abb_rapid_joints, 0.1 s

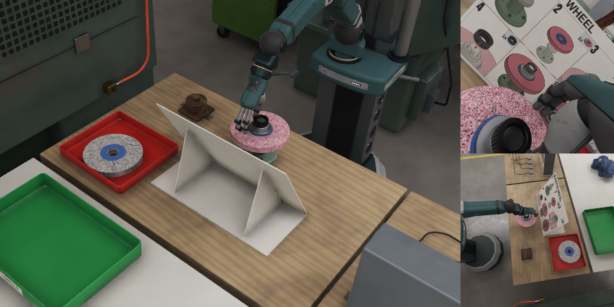R joints -2 36 68 39 0, 755 36 135, 0 0 -100, 100 4 0, 60, tips 6 10 123, 21 85 125, 4 86 126. Torso joints 471. Base. Camera 1901 755 1180, -62 -43 -65, -59 81 4
MoveAbsJ [-1.9,35.5,67.9,39.4,-0.4], vmax, fine, tool0;
g_MoveTo 60.3;
Set_thumb [5.6,10.2,123.3];
Set_index [21.2,85.3,125.4];
Set_middle [3.5,85.8,125.5];
Set_torso [471.1];
Set_base [0.0,0.0,0.0];

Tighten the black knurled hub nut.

MoveAbsJ [-3.6,34.4,69.4,39.3,-0.2], vmax, fine, tool0;
g_MoveTo 62.9;
Set_thumb [18.3,7.1,124.3];
Set_index [21.1,85.4,125.4];
Set_middle [3.6,86.8,125.5];
